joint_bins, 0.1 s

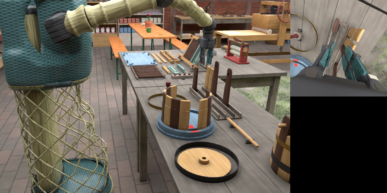R joints 110 2 47 63 -50 -67 -54, 908 74 241, 0 -1 -100, 99 14 -1, 34. Torso joints 724. Base. Camera 329 -1619 666, 10 93 -36, 99 -11 1

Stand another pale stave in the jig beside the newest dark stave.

123 124 128 114 130 123 125 77 128 128 128 128
